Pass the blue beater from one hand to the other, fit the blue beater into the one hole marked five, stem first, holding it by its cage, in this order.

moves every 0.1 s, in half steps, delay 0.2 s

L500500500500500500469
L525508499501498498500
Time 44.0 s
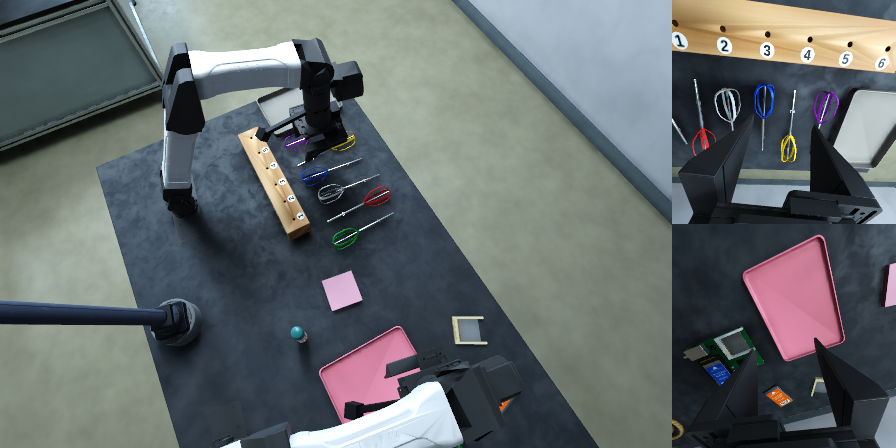C567 R523681242500600501469499595075 L475684382501600499467501594075

L563522496503494495500
L603536494504488493500
L626546489503482491500
L612540489503482491500
L572526495503488495500
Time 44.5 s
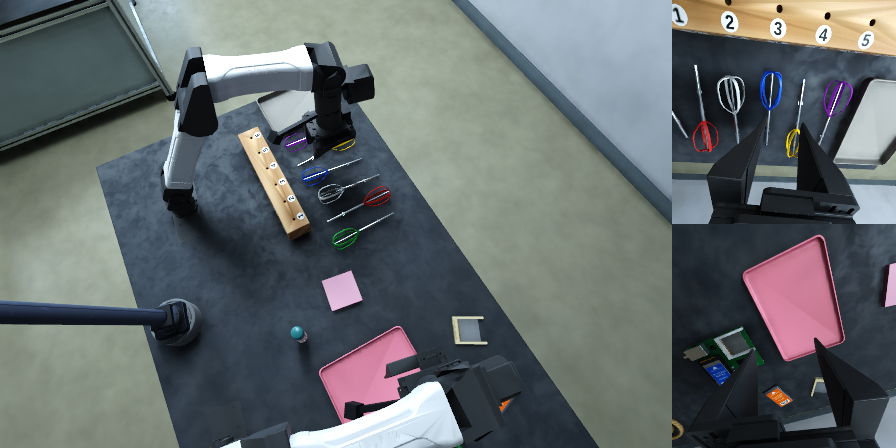C567 R523681242500600501469499595075 L485687381504600500466501594044

L533512498502494499500
hold
hold
hold
hold
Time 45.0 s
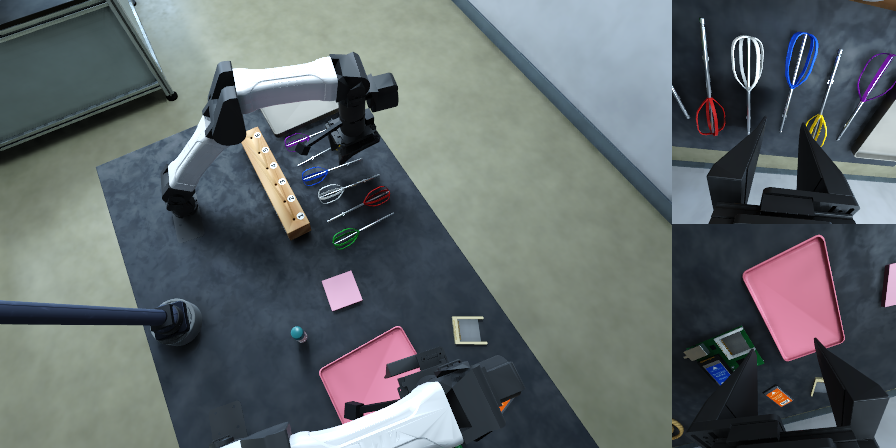C567 R523681242500600501469499595075 L497691380508600501462502592044

L496502501
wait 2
L494536508502498499490
L491566513501498498500
L494586514
L509584516
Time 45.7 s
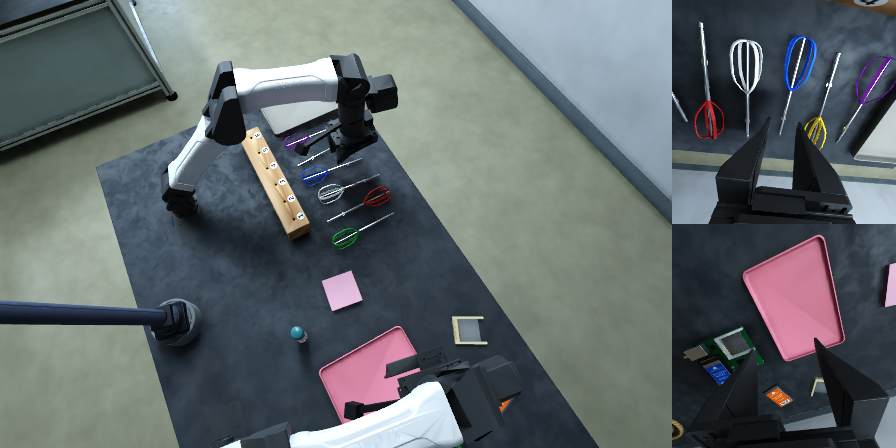C567 R523681242500600501469499595075 L495693380505600500461502592034

L522570516
L525552513
L524532511
hold
hold
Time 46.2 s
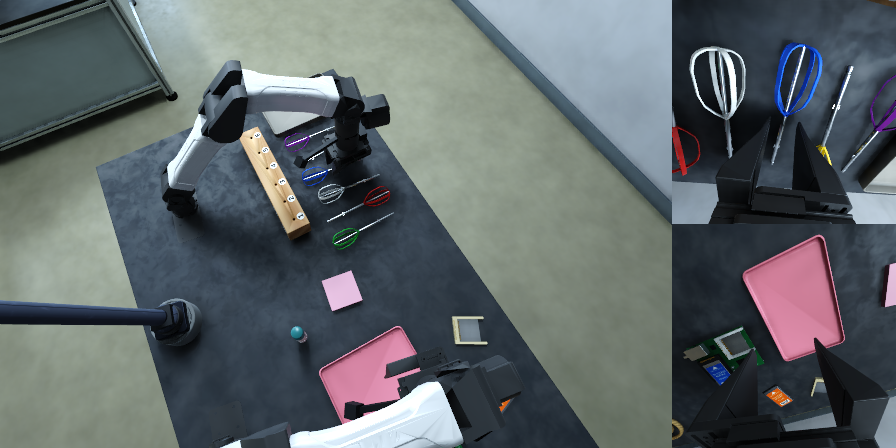C567 R523681242500600501469499595075 L493707381505600500460502592034

L508506506501502496466
hold
hold
hold
hold
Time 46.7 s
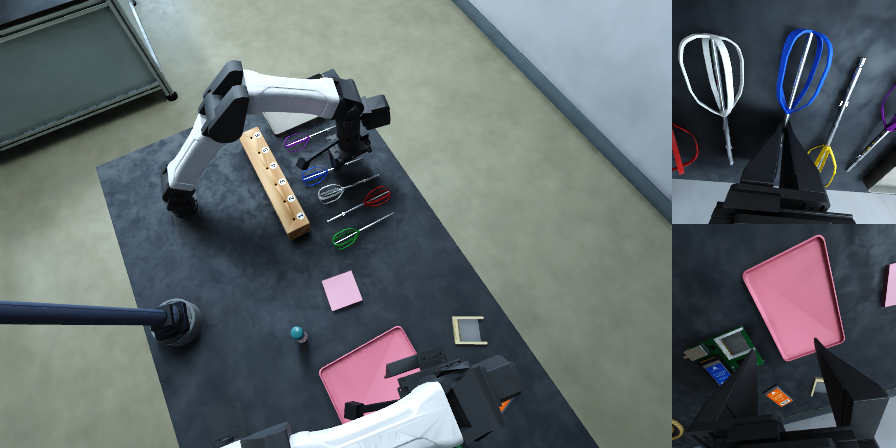C567 R523681242500600501469499595075 L495708382508600501460502592005

hold
R492496515507496496500 L502478501
R483494532516494489500 L502452501500500500500
R471486555526490482500 L497420497494492500500
R462482576537486476500 L483404491487484504500
R463482593546484472500 L465414479477474507500
R463482601549484469500 L453432470469464509500
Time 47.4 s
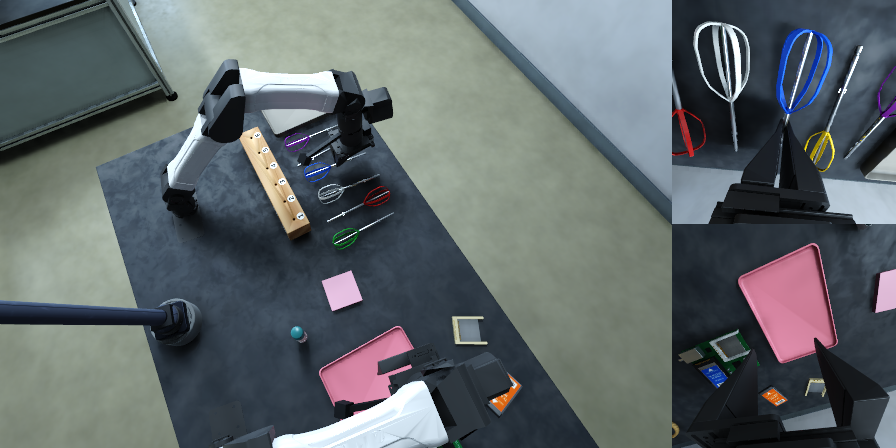C567 R519680245504600506465496594075 L497702383511599502460503592005

R467480606553484467500 L449452461461458510500
R472478609553484467500 L452462460459454508500
R473474611555484467500 L458466458458452506500
R473472612555484467500 L465466458459452504500
R473470611555486467500 L468464457459452504500
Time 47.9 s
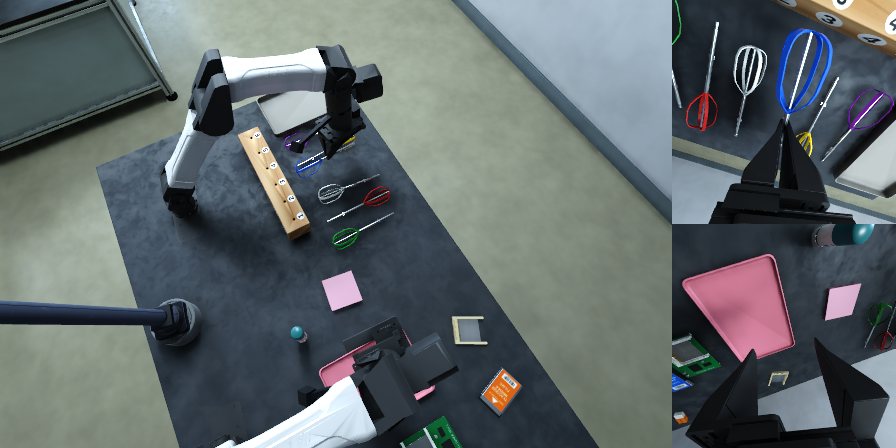C567 R509677260517594531453480586075 L490691381509599488442515580005

R471468611555486467500 L473464458459450502500
R469466614555486467500 L475464459459450502500
R469462614555486467500 L475464459458450500500
R467460614557484466500 L478464463458450500500
R467458612557484468500 L481462464460450499500
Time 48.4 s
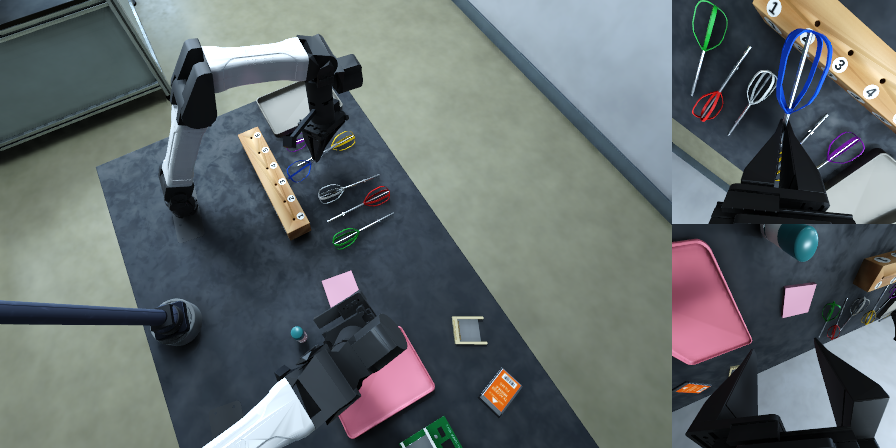C567 R500674277526578557439468573075 L483686375512595470422527557005

R464454611557484468500 L484462467460450498500
R466446610559486468500 L486460467460450498500
R466442608559486466500 L486460467460450498500
R465440607559486466500 L488460466460452498500
R467438604559488466500 L488460468460452498500
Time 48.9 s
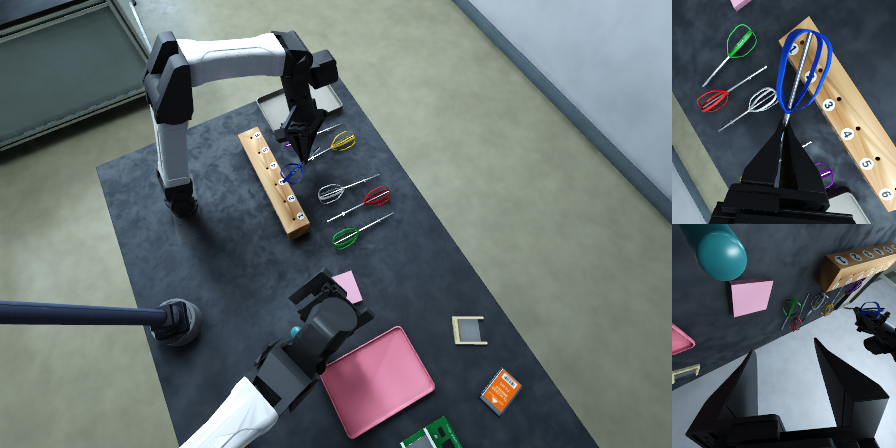C567 R490672294529556578425462555075 L476681370521587455410535526005

R466436602561488465500 L489460470461452497500
R464434603561488467500 L489460472461450497500
R463432601561488467500 L488460472460450498500
R458428598563488466500 L488460474460450499500
R457424592563488466500 L489458476460450499500
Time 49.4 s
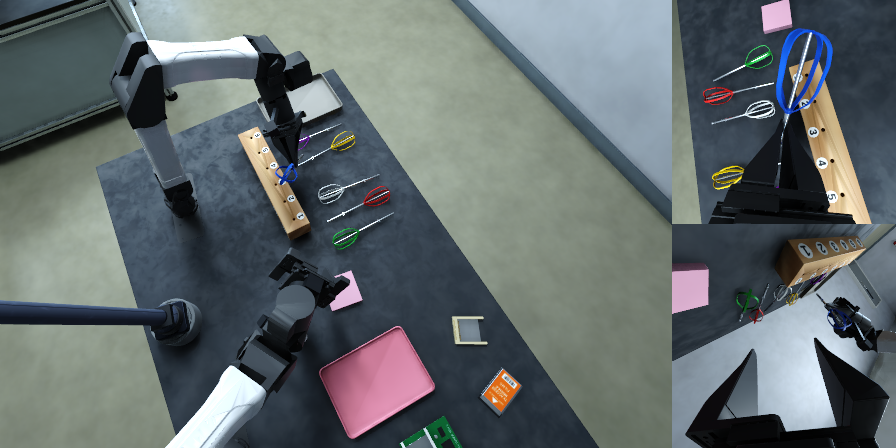C567 R480669311525528593414463535075 L471676365534577446407536493005

R456424589563488466500 L487456479460450498500
R457422586565488466500 L487456479460450498500
R457420586565486466500 L487456479458450498500
R458420582564486464500 L488456481458452498500
R459402566566488463500 L494458487458454500500
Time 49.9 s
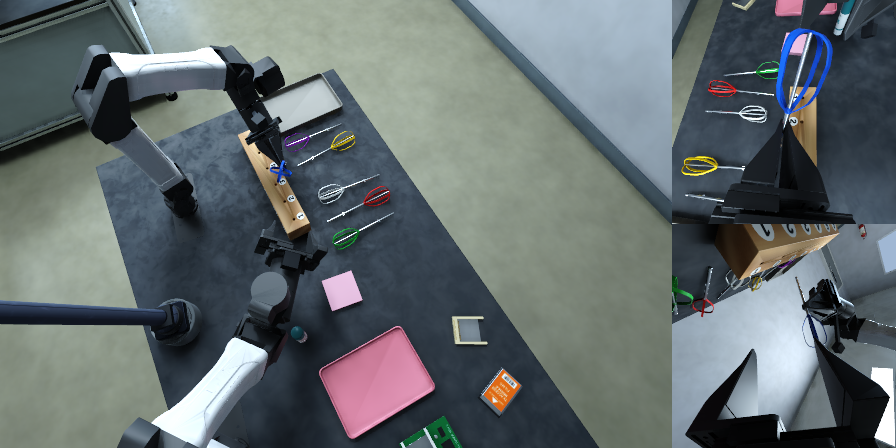C567 R470665327517499599406471516075 L466671361549566443413530460005

R466398546563492466500 L500460494463460501500
R476420526547496475500 L505472496
R487454512526498488500 L504482499485486498500
R495480506 L504490499493494496500
hold
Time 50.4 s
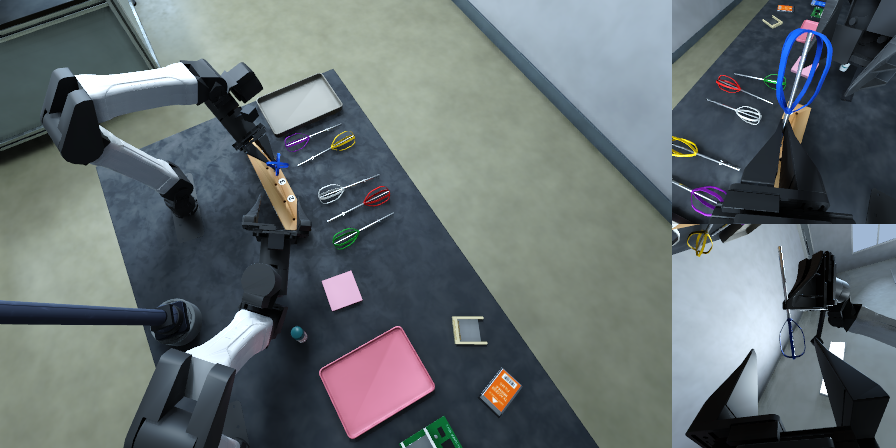C567 R463656339507469595401483502075 L463666358561556444425519437005

hold
hold
hold
R501480518511500507500
R501468537519500515500
R502458556522500518500
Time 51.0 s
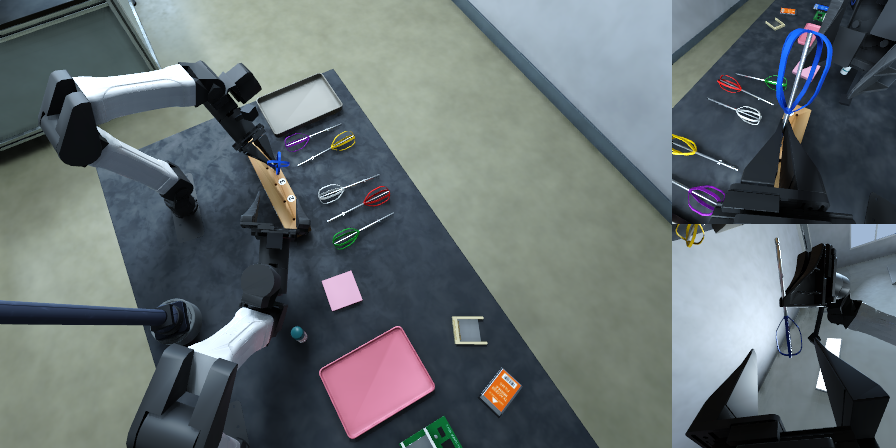C567 R463655339507467594401484501075 L463665358562556445426519436005

R503454564523500520500
R506456561
R507462558512502511491
R506474548
R505488538
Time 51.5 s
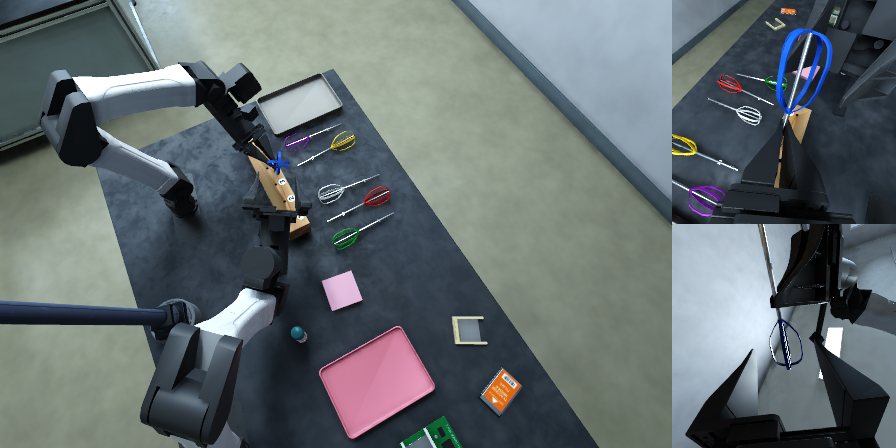C567 R463649349508459591402478499075 L463665358562556445426519436005

R504502526
hold
hold
R504510505495502504467
hold
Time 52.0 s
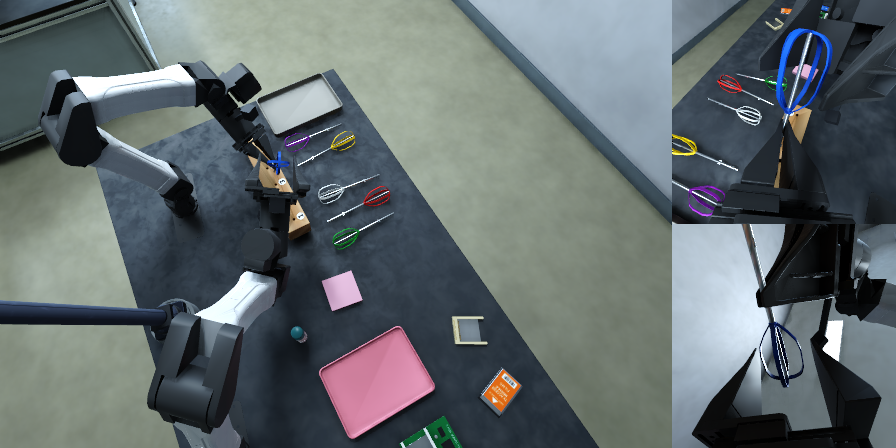C567 R463644355509455589403476498066 L463665358562556445426519435005

R503508503
hold
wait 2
L502492499497500497519
hold
hold
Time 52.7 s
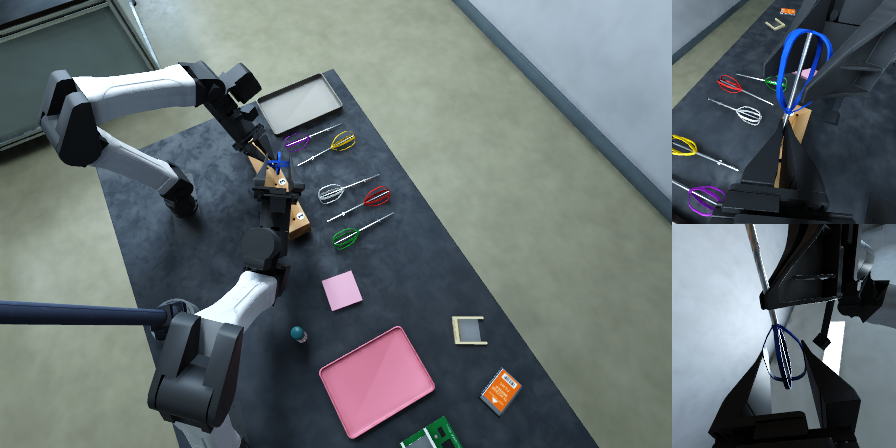C567 R464645355510456589403476499043 L463665358562556445426519436005

hold
L493488506499500498540
L479476519499500498540
R493500512496500501500 L457462538499496498529
R479500534491502497500 L435456555499488498500
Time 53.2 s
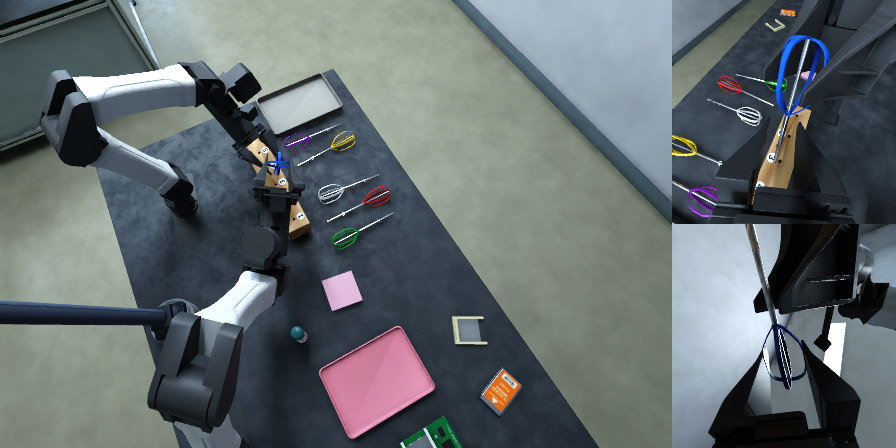C567 R464645356510457590403476499043 L463665358562555445426519435046

R461498564481504491500 L418460562500480500500
R444502592471506486500 L413472564501472502500
R437510611459510481500 L415482563501468504500
R434522622451512477500 L421490565505464503500
R435534624444514475500 L425494571507462504500
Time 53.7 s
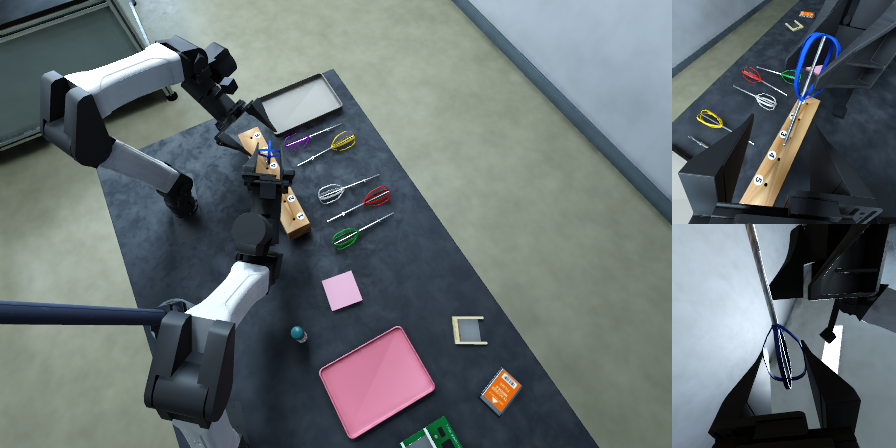C567 R458641362508458590403478498043 L454659372570556457436522426075

R436544621440516474500 L429498576510460505500
R442558607438516475500 L430498580510460505500
R459580585434516474500 L432500579510458505500
R475584557441514478500 L432500581510458505500
R491566532460512485500 L433500583512456507500
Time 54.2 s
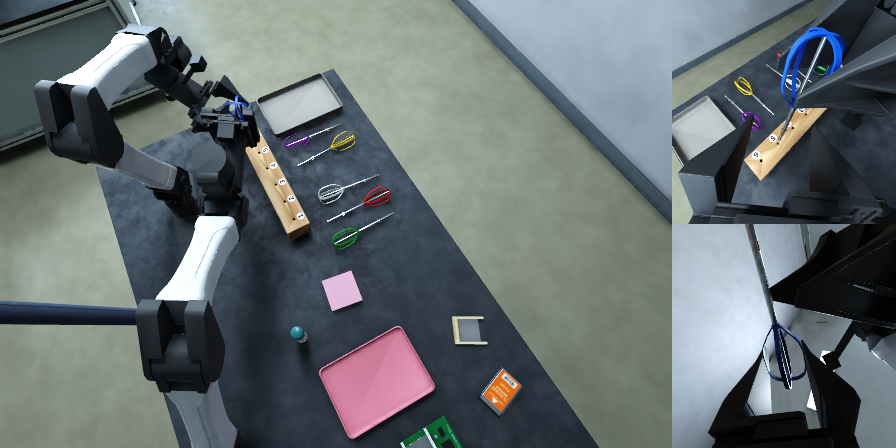C567 R443635385507474596401489504043 L441657388579558481460525412075

R500544513476508490500 L437500582511460507500
L446502577511464507500
L460504562508472506500
L475504537
R504504501
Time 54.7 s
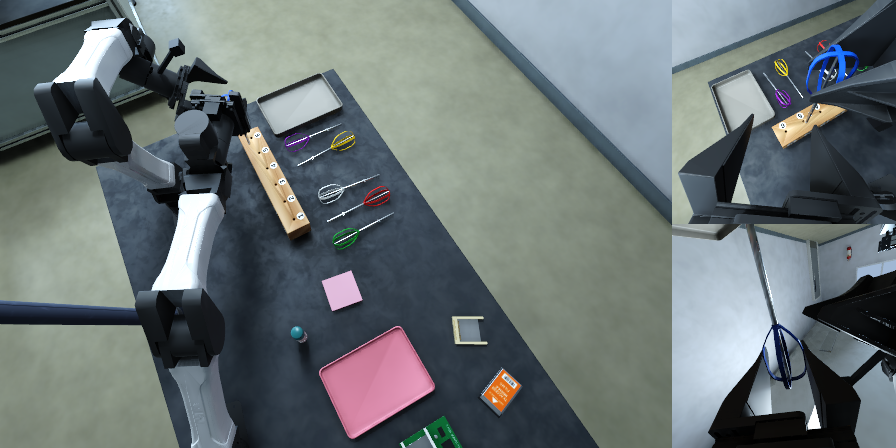C567 R438643393510493599401498510043 L429656403580560506485530406075

hold
hold
L498502501499500502500
hold
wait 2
R513520500500508500500
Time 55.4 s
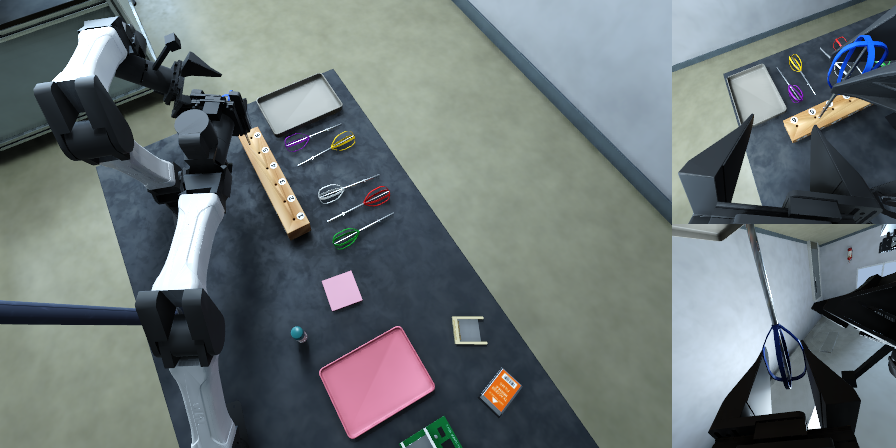C567 R439643393511494599401499510043 L426657408578561513491532406075

R521534500501514502500
R527544500501518502500
R529536500503518503500
R525520501507516502500
R519508501509514503500
R513500502
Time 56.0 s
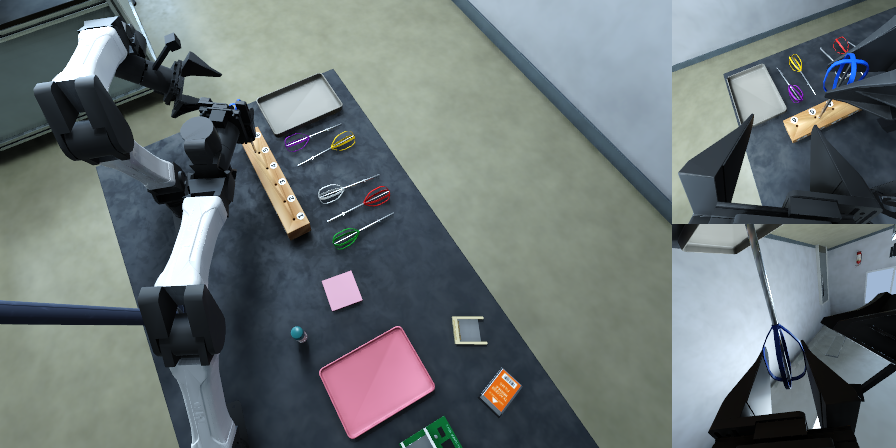C567 R441650393517497599401499517043 L426657408578561513491532406075

hold
hold
hold
hold
R502498501
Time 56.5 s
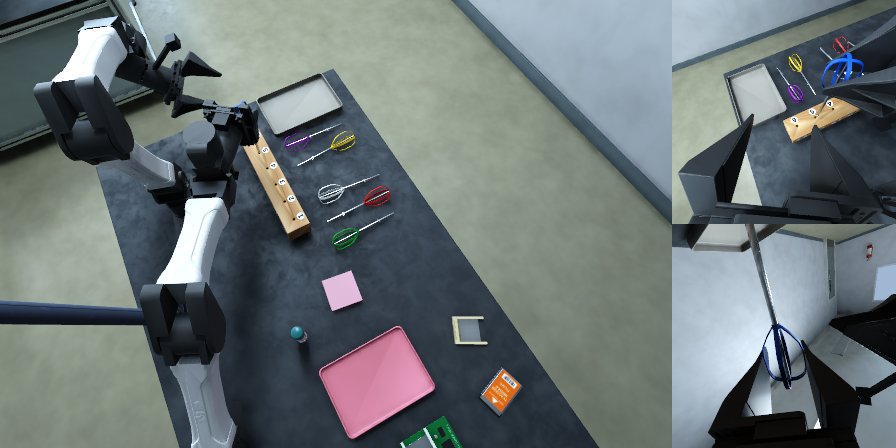C567 R443651393521495598402498521043 L426657408578561513491532406075

hold
hold
hold
hold
R495498504502498501500
R489498505502494501500
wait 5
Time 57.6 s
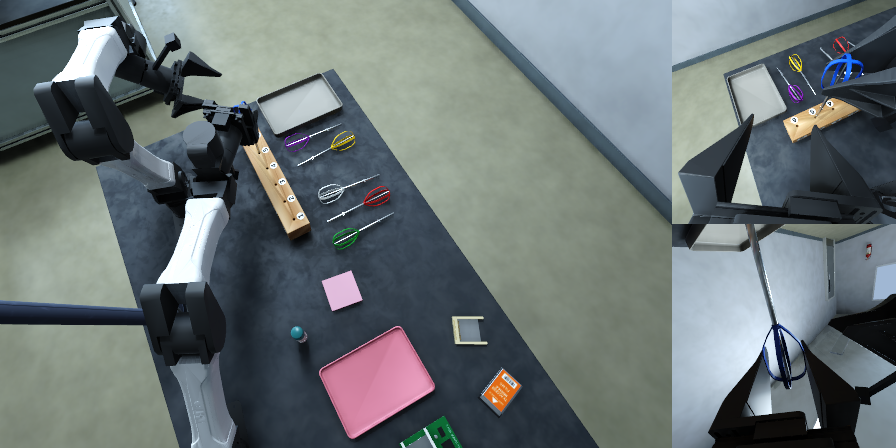C567 R443651393520494598402498520043 L426657408578561513491532406075

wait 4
R497502505
R495508506501498502500
R496516507
R496520507498498501500
hold
hold
R497504503
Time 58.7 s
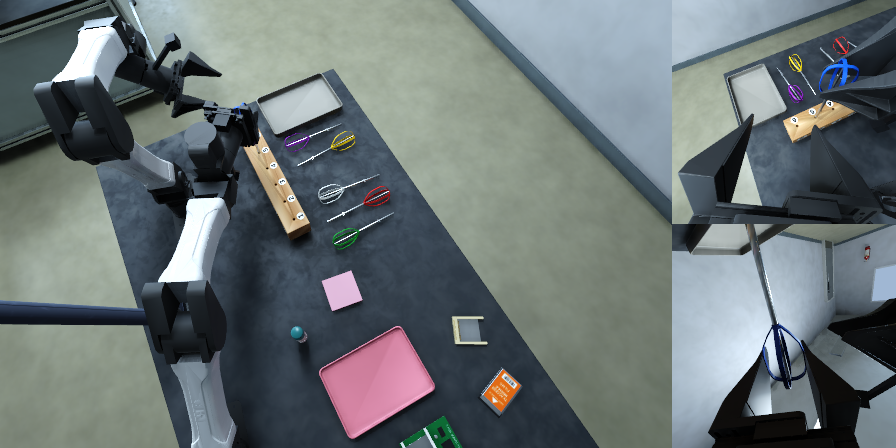C567 R442653394519495598402498519043 L426657408578561513491532406075

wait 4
R502510501502500501500
R504520501504500501500
R504528501
R502530501504500501500
R501528504
